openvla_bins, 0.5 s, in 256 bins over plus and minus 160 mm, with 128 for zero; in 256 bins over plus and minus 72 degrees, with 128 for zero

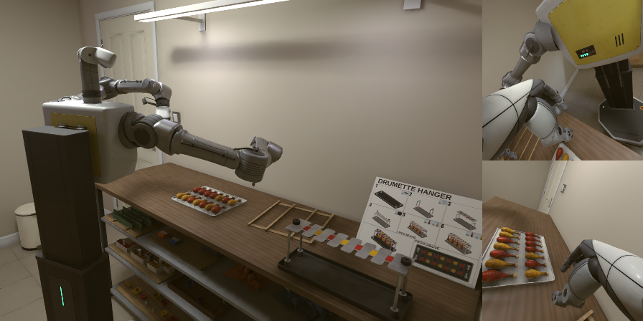R 53 98 1578, -23 90 37, -25 -42 87, 27, tips 14 20 134, 16 80 136, 6 47 80, -11 43 71. L -377 -108 1481, -2 96 27, -26 -27 93, 35, tips 14 -25 134, 25 -77 136, 7 -76 135, -11 -44 71. Base. Camera 691, 2 -96 -27

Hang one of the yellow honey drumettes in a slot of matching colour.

95 167 204 114 81 119 45 129 131 128 128 127 128 128 128 128 128 128 128 128 128 128 128 128 128 86 128 128 128 128 128 128 128 128 128 128 128 128 128 128 128
